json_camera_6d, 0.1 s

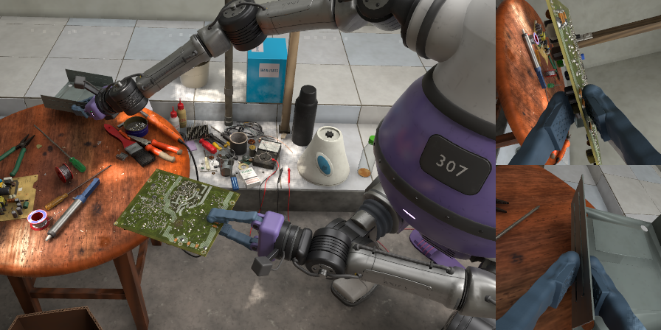R -448 -152 1267, -79 6 61, 40 -71 58, 1. L -58 102 869, -94 -25 23, 2 -72 -70, 9. Camera 835, 3 -73 -69
{"right": {"position": [-0.448, -0.152, 1.267], "rotation": [-0.466, -0.705, -0.535, 0.402, -0.707, 0.582], "gripper": 0.001}, "left": {"position": [-0.058, 0.102, 0.869], "rotation": [-0.335, 0.653, -0.680, 0.017, -0.717, -0.697], "gripper": 0.009}}

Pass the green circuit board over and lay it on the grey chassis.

{"right": {"position": [-0.423, -0.143, 1.242], "rotation": [-0.472, -0.675, -0.567, 0.329, -0.732, 0.597], "gripper": 0.000}, "left": {"position": [-0.058, 0.101, 0.869], "rotation": [-0.335, 0.652, -0.680, 0.022, -0.716, -0.698], "gripper": 0.000}}
